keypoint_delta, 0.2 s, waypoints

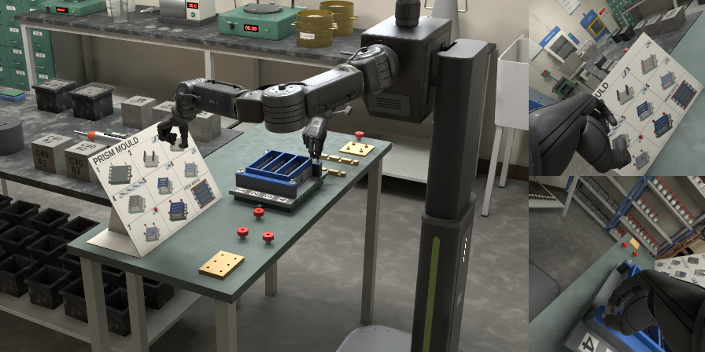R 162 900 2167, 0 100 0, -48 0 -88, 13, tips 12 26 105, 20 53 105, 5 51 105, -8 36 48, -19 35 44. L -240 735 1827, 0 100 1, 72 0 -69, 11, tips 14 -23 91, 14 -56 92, 6 -37 62, -8 -34 56, -18 -33 50. Base. Camera 1815, 0 41 91, 100 1 0

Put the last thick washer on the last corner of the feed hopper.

R500499502494501489505501511t501507498i500496499m500498499r500500500l500500500 L500500500503500497496500503t500500500i500500500m500500500r500500500l500500500 B500500500
